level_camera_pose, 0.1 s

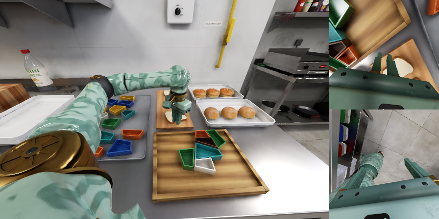R 398 215 -186, 0 100 0, 63 0 -77, 110. L 56 351 426, 1 100 1, -67 0 74, 15. Base. Head 50 34. Camera 1302, 0 56 83, 100 0 0
R599554203500600500563500423110 L514588357501600501433500574015 B500500500 E500500

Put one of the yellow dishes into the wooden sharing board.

R599554204500600500563500423110 L498588362501600501463500593015
